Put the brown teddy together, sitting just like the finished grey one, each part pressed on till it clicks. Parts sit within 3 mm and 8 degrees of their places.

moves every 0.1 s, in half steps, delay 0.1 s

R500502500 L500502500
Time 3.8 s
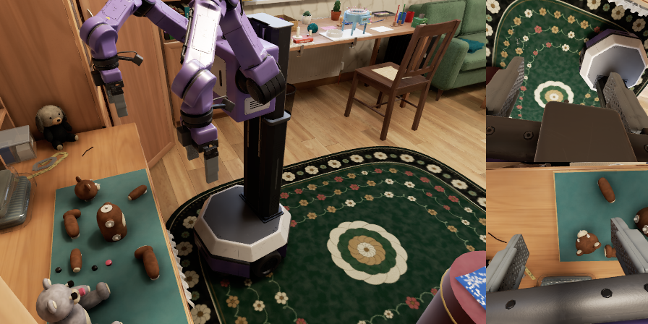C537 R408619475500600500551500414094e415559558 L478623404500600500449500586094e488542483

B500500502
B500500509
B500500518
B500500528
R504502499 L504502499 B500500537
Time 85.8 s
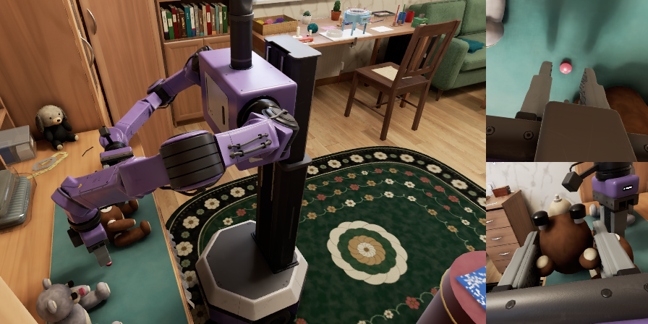C537 R417651426538500408408500462057e422646557 L411678381500600500440500580035e480584359

L500514500
L501526502
L501542502
L500550500
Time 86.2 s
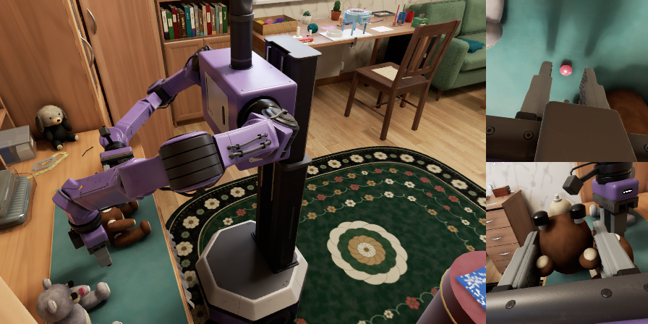C537 R417651426538500408408500462057e422646557 L411681381501600500440500580035e480585359

L500544500
L500532500
hold
L500508500501500502465
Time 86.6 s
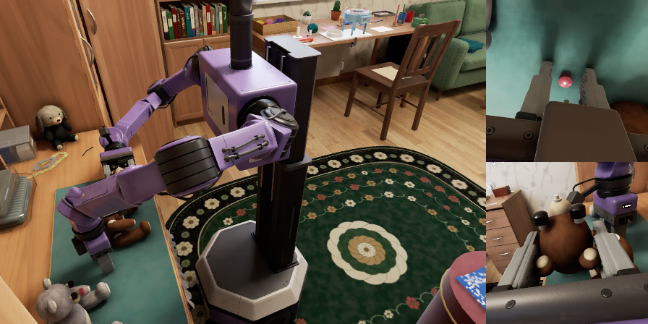C537 R417651426538500408408500462057e422646557 L411686381501600500440500580035e478587360

hold
hold
hold
hold
L501496502
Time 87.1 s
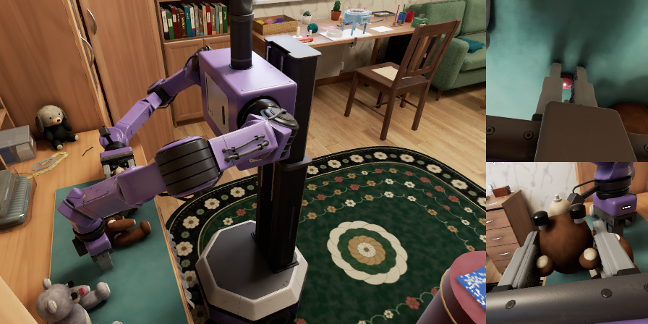C537 R417651426538500408408500462057e422646557 L411686381500600500439500580015e478587360

L502484501500502500500
L506460507498510501500e519476495
L512434513498522501500e528470490
L520404528500542500500
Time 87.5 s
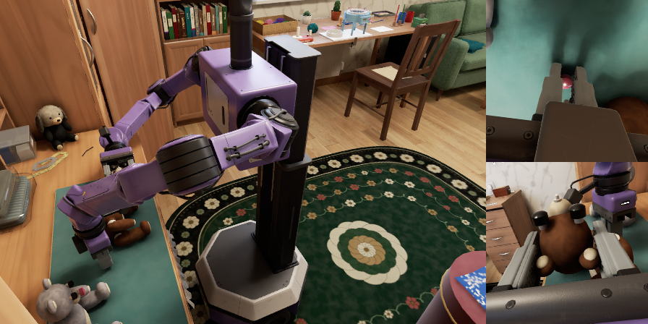C537 R417651426538500408408500462057e422646557 L411683382500600500441500581015e479586359

L530384540499562498500
L540366553499582498500
L547356564499596498500e558446490
L551346571500608500500e558452492
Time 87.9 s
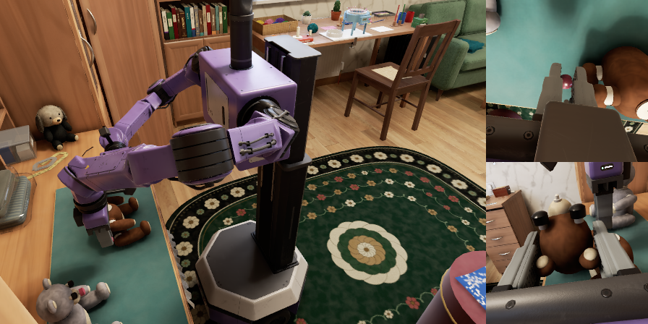C537 R417651426538500408408500462057e422646557 L415665388499600500470500595015e485579358

L552344577499616498500e551456496
L544358585499618498500e531460508
L528378596499616498500e503464520
L504412613499614498500e466472536
